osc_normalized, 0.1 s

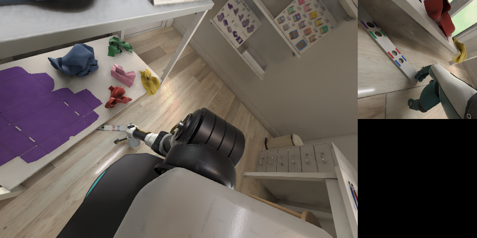R 297 -365 25, -13 -12 -98, 67 -74 0, 56, tips 15 11 124, 24 82 125, 6 82 125, -10 40 65, -22 39 59. Base. Head -67 53. Camera 256 -70 1007, -21 -55 -81, -79 -39 47

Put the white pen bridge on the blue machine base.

[0.000, 0.000, 0.000, 0.000, 0.000, 0.000, -0.17, 0.000, 0.000, 0.000, 0.000, 0.000, 0.000, 0.000, 0.000, 0.000, 0.000, 0.000, 0.000, 0.000, 0.000, 0.000, -0.026, -0.039, 0.000, 0.000, 0.000]
